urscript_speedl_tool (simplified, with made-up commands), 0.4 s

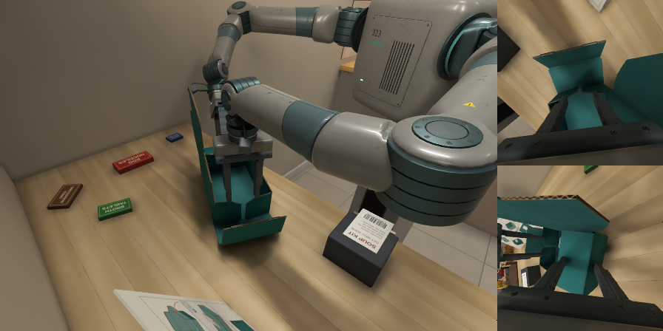R -74 425 707, 13 76 -64, -24 65 72, 71. L -6 433 488, 1 100 -1, -97 1 -22, 61. Base. Camera 1405, 1 57 82, 100 -2 0

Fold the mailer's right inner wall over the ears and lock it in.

right: speedl(in_tool([0.003, -0.005, 0.003, 0.03, -0.03, 0.02]), a=5)
right: rq_move(115)
left: speedl(in_tool([0.000, 0.000, -0.001, 0.00, 0.00, 0.00]), a=5)
left: rq_move(125)
set_base([0.000, 0.000, 0.000])
